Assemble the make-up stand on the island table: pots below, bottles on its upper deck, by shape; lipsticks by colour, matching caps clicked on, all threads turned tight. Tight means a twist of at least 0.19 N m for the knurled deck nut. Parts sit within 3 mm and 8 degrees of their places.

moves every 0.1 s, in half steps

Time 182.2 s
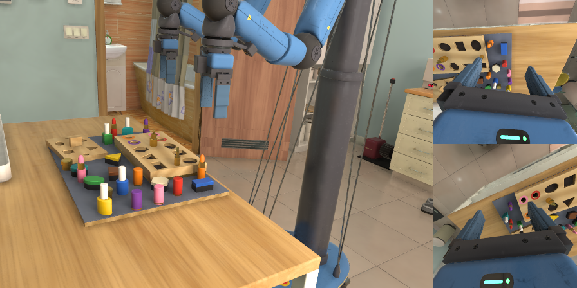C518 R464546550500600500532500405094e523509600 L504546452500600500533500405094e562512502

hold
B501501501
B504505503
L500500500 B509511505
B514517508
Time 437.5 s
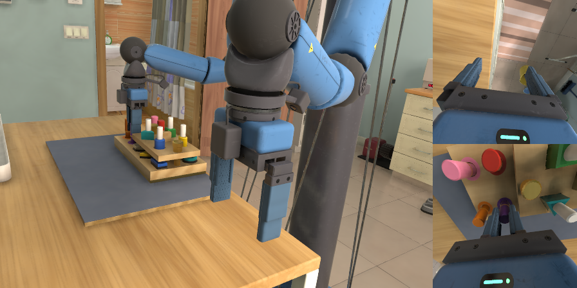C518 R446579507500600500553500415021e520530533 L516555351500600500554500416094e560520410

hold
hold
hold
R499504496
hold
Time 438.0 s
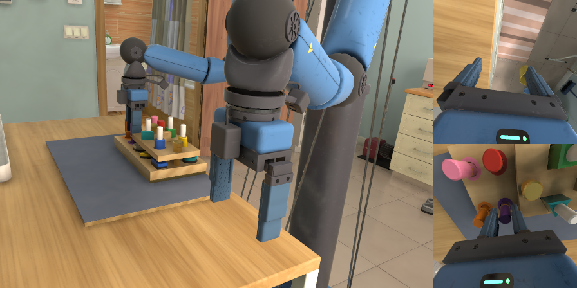C518 R446579507500600500553500415030e520530533 L516555351500600500554500416094e560520410

hold
R500486496
R498468498
R496456501500502500500
R495454511500504500500
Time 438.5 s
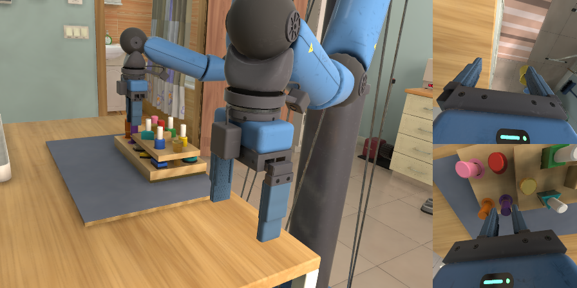C518 R446571508499600500553500415030e519530532 L516555351500600500554500416094e560520410

R487470537500508498500
R480490562500514498500
R474500579500518500500
R471504587502518500500
R471504589502518500500
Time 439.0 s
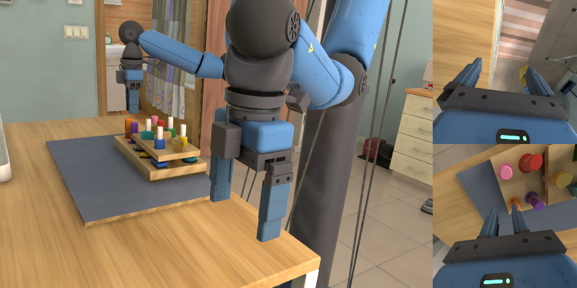C518 R440568528500600500540500408030e517530533 L516555351500600500554500416094e560520410

R471502589502518500500
R473502589502520500500
R473502589500520500540
R471502587500518500540
R474504581502516498540
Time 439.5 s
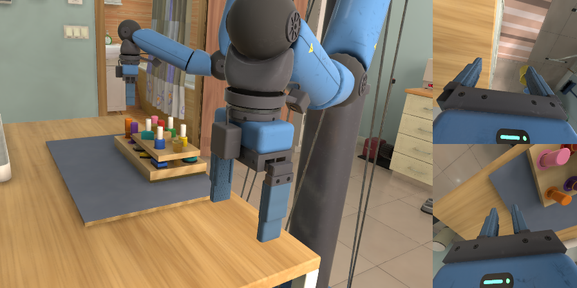C518 R432568553500600499523499403032e510529537 L516555351500600500554500416094e560520410

R480506560502512500540
R488506535502508500540
R495504511502504500540
R496502500502502500526
hold
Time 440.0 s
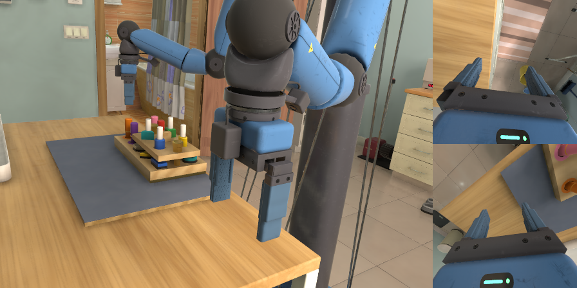C518 R430569561500600500517500402070e506528539 L516555351500600500554500416094e560520410

hold
hold
hold
hold
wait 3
R500500496
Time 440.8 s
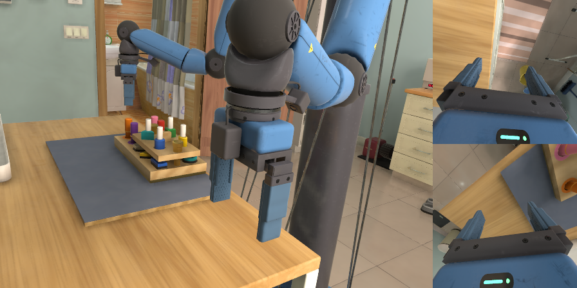C518 R430569560500600500517500402094e506528539 L516555351500600500554500416094e560520410

hold
hold
hold
hold
hold
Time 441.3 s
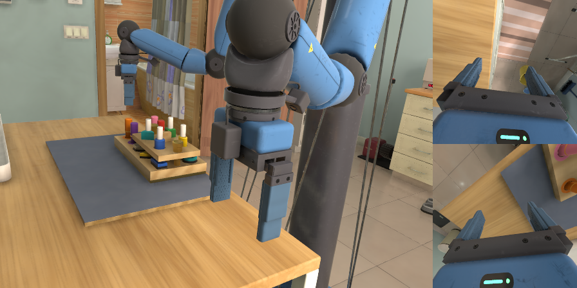C518 R430569561500600500517500402094e507528539 L516555351500600500554500416094e560520410

hold
hold
hold
hold
hold
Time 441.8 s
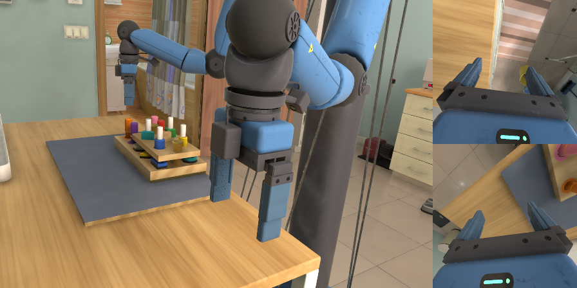C518 R430569560500600500517500402094e507528539 L516555351500600500554500416094e560520410

done
